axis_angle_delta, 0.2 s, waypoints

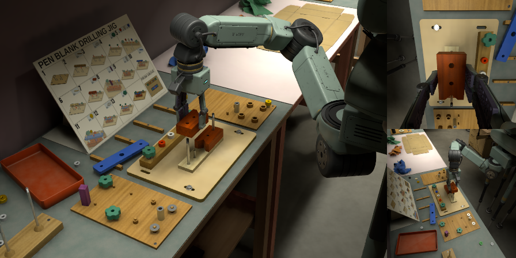R 613 47 1003, 0 0 -100, 100 0 0, 46. Base. Camera 58 920 1668, 44 -70 -56, -86 -52 -3

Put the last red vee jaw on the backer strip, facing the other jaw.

position: 0.0 0.2 -0.8; rotation: 0.00 0.00 1.00 0.5; gripper: 3.7
base: 0.0 0.0 0.0
